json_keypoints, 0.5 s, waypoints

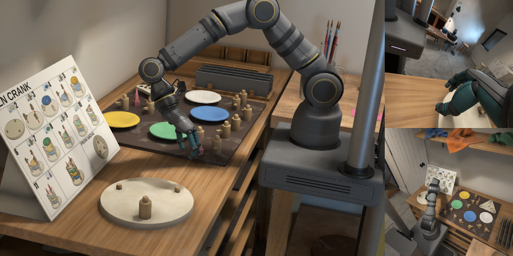R 352 237 963, -12 -15 -98, -79 62 0, 39, tips 13 13 104, 18 65 106, 4 65 105. Base. Camera -5 1542 1589, 24 -89 -39, -96 -28 6
{"arm": {"points": [365.9, 254.4, 1080.9, 375.2, 218.5, 963.0, 328.6, 254.8, 963.1], "thumb": [12.9, 13.4, 104.4], "index": [17.9, 65.3, 105.7], "middle": [3.6, 64.9, 105.2]}, "base": [0.0, 0.0, 0.000]}

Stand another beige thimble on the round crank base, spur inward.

{"arm": {"points": [340.0, 89.0, 1053.0, 358.4, 34.6, 943.5, 300.3, 47.4, 943.5], "thumb": [12.8, 13.7, 104.4], "index": [17.9, 65.4, 105.7], "middle": [3.6, 64.7, 105.1]}, "base": [0.2, -0.1, 0.000]}
